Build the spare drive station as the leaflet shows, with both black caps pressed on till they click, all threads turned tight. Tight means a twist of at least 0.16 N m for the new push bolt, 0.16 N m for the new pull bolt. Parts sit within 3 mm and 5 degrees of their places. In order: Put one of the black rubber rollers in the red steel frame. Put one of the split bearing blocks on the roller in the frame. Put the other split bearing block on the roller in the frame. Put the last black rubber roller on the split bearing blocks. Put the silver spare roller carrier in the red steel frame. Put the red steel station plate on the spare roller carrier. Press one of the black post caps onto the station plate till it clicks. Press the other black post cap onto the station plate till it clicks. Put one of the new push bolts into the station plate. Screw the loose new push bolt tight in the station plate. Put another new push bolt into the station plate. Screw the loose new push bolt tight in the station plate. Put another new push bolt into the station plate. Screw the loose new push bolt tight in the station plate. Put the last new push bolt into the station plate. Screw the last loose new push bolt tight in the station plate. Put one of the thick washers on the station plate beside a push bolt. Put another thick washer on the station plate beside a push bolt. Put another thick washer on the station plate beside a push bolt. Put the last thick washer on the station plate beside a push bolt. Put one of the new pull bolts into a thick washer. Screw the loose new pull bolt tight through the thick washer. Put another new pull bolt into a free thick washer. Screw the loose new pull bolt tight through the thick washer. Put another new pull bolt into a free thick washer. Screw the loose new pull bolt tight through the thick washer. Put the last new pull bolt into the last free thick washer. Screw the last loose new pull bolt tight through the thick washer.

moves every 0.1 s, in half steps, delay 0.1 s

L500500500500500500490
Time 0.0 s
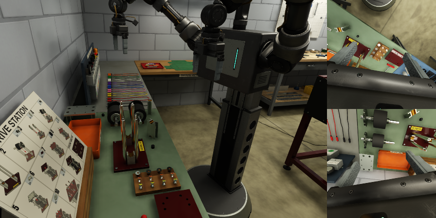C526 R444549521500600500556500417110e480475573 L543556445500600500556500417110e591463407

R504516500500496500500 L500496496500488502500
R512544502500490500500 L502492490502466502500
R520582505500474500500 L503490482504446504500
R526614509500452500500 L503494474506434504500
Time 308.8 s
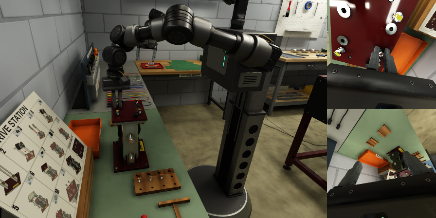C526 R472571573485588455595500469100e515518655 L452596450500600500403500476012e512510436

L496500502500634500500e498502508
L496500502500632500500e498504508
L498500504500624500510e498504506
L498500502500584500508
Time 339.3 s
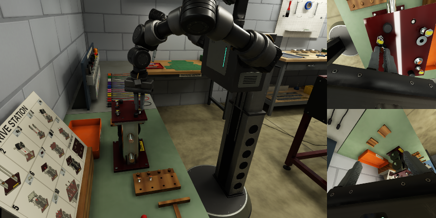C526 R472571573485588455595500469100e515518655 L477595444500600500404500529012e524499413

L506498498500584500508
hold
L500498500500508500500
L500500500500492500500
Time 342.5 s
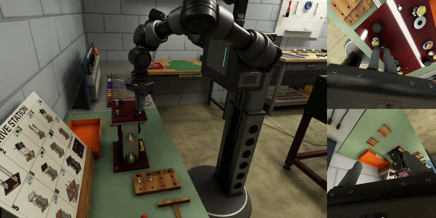C526 R472571573485588455595500469100e515518655 L478595444500600500425500566012e525499412

L502498500500508500500
hold
hold
L500500500500492500500
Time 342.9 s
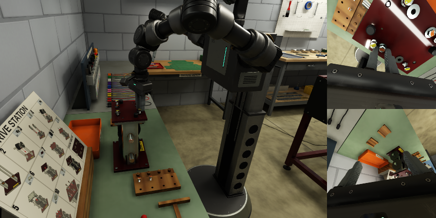C526 R472571573485588455595500469100e515518655 L478595444500600500438500578020e525498412

L498500500500452500500
L496502502500406500500
L494500504500374500500
L494500502500368498500
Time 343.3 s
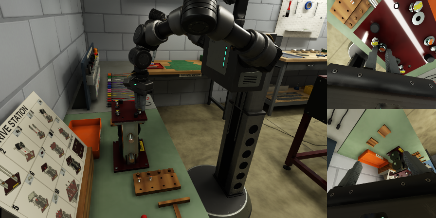C526 R472571573485588455595500469100e515518655 L478595444500600500419500558020e524500411

L494500502500366498500e494524494
L494500500500368500500
L494500498500368500500
L494500496500368500500e498508498
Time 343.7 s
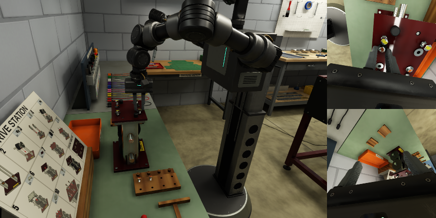C526 R472571573485588455595500469100e515518655 L477595444500600500401501486020e523505410

L496500494500366498500
L496498494500374500500e500496502
L498500498500416500500
L500500498500460500488
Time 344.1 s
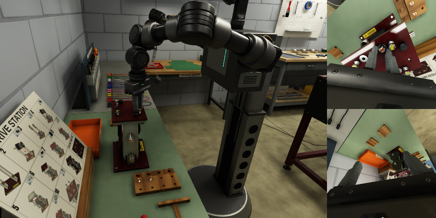C526 R472571573485588455595500469100e515518655 L475595444500600500456501410020e523507409

hold
hold
hold
L500500500500510500500
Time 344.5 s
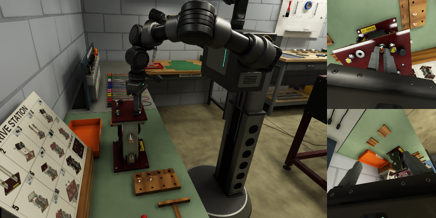C526 R472571573485588455595500469100e515518655 L475595443500600500472500404012e523507409

L502500502500550500500
L502500504500594500500e502480512
L504500506500624500500
L506500504500632500500
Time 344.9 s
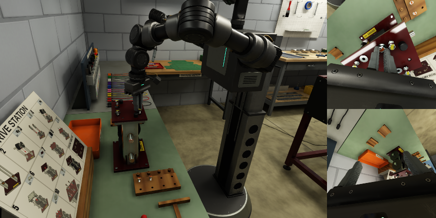C526 R472571573485588455595500469100e515518655 L476595444500600500438501422012e523505410

L506500504500632500500e506472512
L508500502500634500500
L508500500500634500500
L508500500500634500500e506490498
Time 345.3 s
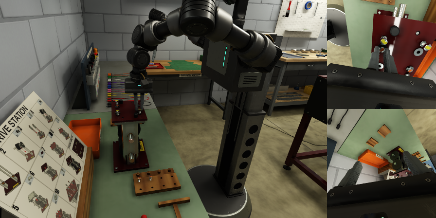C526 R472571573485588455595500469100e515518655 L476595444500600500401500487012e524500413

L508500498500632500500e504498494
L506500498502624500510e504502490
L506500498502584500508
L504500500500540500500
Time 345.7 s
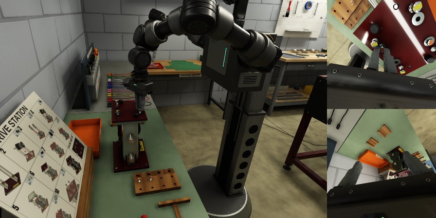C526 R472571573485588455595500469100e515518655 L478595444500600500431500572013e524499412

hold
L498498500500492500500
L496500500500450500500
L496500502500404500500
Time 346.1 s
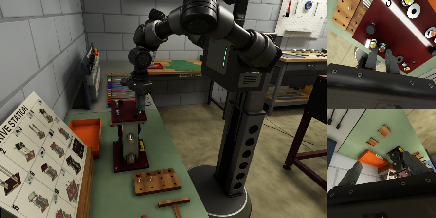C526 R472571573485588455595500469100e515518655 L478595444500600500437500578020e525499412

L496500502500376500500
L494500502500370500500
L494500500500368500500e494522494
L494500500500368500500
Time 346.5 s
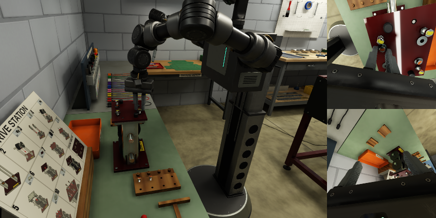C526 R472571573485588455595500469100e515518655 L477595444500600500400500507020e524504410

L494500498500366500500
L494500496500366498500e496510500
L494500494500366498500e498502502
L496500496500376500500e502486506
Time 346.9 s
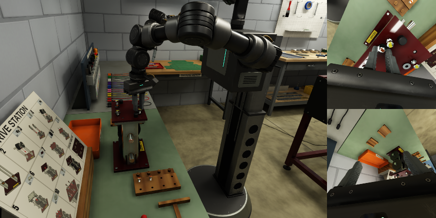C526 R472571573485588455595500469100e515518655 L476595444500600500423500436020e523507409

L500500498500416500500
L500498498500462500488
hold
hold
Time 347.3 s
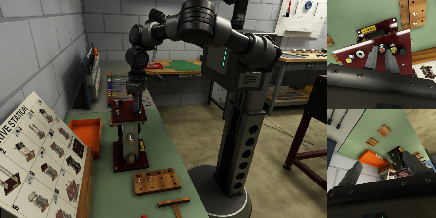C526 R472571573485588455595500469100e515518655 L475595443500600500472500404015e523506410

hold
hold
hold
L502500502500548500500
L504502504500598500500
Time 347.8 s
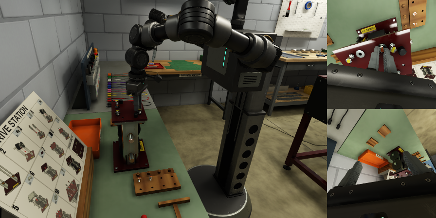C526 R472571573485588455595500469100e515518655 L475595443500600500471500404012e523506410

L504502506500630500500e504474512
L506502504500632500500
L506502504500632500500
L508502502500634500500
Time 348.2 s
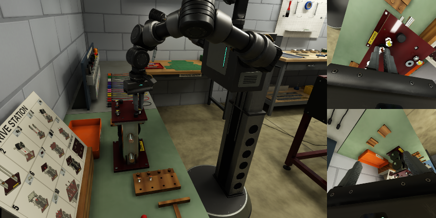C526 R472571573485588455595500469100e515518655 L476595444500600500416500446012e523502412

L508502500500634500500
L508502500502632500500e506488500
L508502498502634500500e504500492
L506502496502626500510e504500492
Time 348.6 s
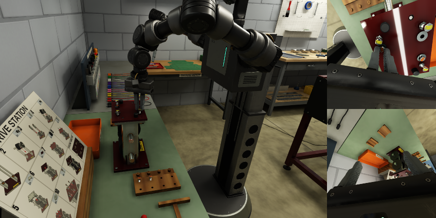C526 R472571573485588455595500469100e515518655 L477595444500600500408500539012e524499413

L506500498500586500508
L504500498500538500500
L500500500500508500500
L498500500500492500500
